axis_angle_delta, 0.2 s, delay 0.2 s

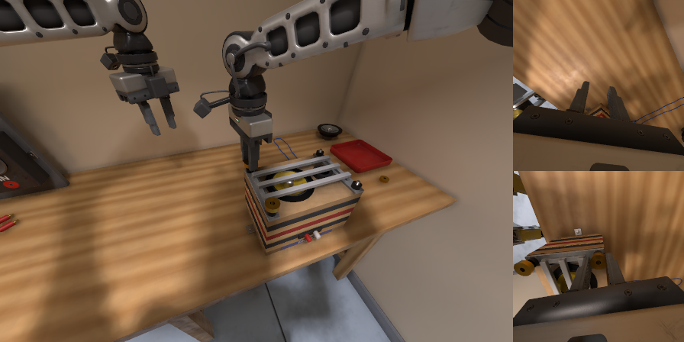R 451 15 1060, 0 0 -100, 90 45 0, 28. L 520 229 1115, 0 0 -100, 83 -56 0, 34. Base. Head 0 40. Camera 125 0 1304, 77 0 -64, 0 -100 0

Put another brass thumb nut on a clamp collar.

right position: 0.0 0.0 -0.1; rotation: 0.00 0.00 -1.00 32.8; gripper: 0.0
left position: 0.0 0.0 0.0
